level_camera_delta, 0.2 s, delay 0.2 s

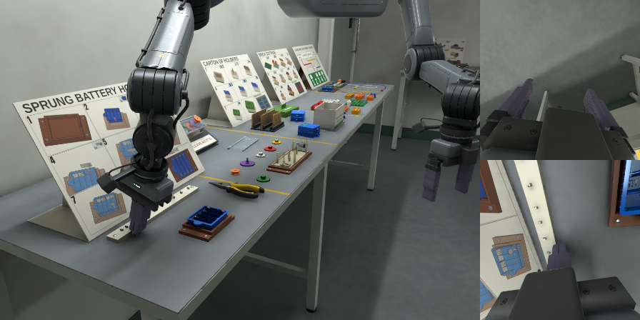R -210 378 665, -28 95 15, 84 32 -44, 0. L 472 363 783, 0 100 0, -92 0 -40, 94. Base. Camera 400, 0 34 94, 100 1 0

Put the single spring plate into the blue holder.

R500494500500500500501 L500500500 B500500500
